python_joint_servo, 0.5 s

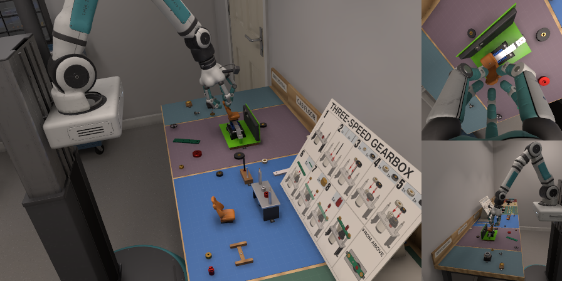R joints -20 21 126 -16 19 -144, 519 147 142, 27 0 -96, -96 1 -27, 35, tips 0 -24 147, 27 -9 147, 15 21 146, -16 22 146, -24 -8 146. Torso joints 771. Base. Camera 313 -1048 709, 10 85 -52, 98 -18 -11
arm.servo_j([-0.354, 0.369, 2.198, -0.282, 0.331, -2.518])
arm.gripper.move(0.035)
arm.move_thumb(0.000, -0.024, 0.147)
arm.move_index(0.027, -0.009, 0.147)
arm.move_middle(0.015, 0.021, 0.146)
arm.move_ring(-0.016, 0.022, 0.146)
arm.move_little(-0.024, -0.008, 0.146)
torso.move(0.771)
base.move(0.000, 0.000, 0.000)

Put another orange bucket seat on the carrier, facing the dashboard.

arm.servo_j([-0.110, 0.218, 2.379, 0.012, 0.255, -2.415])
arm.gripper.move(0.034)
arm.move_index(0.025, -0.008, 0.147)
arm.move_middle(0.014, 0.021, 0.146)
arm.move_ring(-0.015, 0.020, 0.146)
arm.move_little(-0.024, -0.009, 0.147)
